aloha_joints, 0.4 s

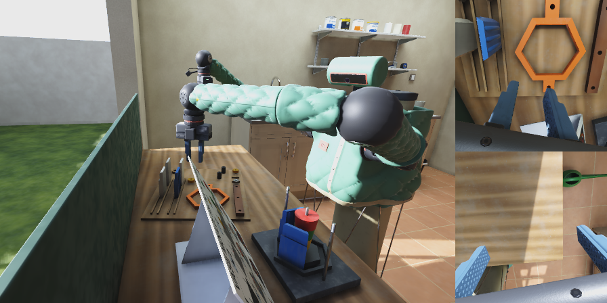R joints 132 80 -101 110 -72 116 -147, 569 -558 1174, 0 0 -100, 0 -100 0, 110. L joints 112 26 -100 95 110 -88 -58, 778 1 1043, -1 0 -100, -82 57 1, 32. Torso joints 530. Camera 991 786 1344, -37 -87 -32, -92 38 3
[1.955, 0.458, -1.753, 1.656, 1.911, -1.536, -1.019, 0.29, 2.302, 1.403, -1.756, 1.926, -1.258, 2.023, -2.557, 1.00, 0.530]

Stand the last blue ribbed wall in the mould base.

[1.931, 0.314, -1.774, 1.493, 1.914, -1.505, -0.827, 0.29, 2.304, 1.401, -1.755, 1.927, -1.256, 2.024, -2.554, 1.00, 0.529]
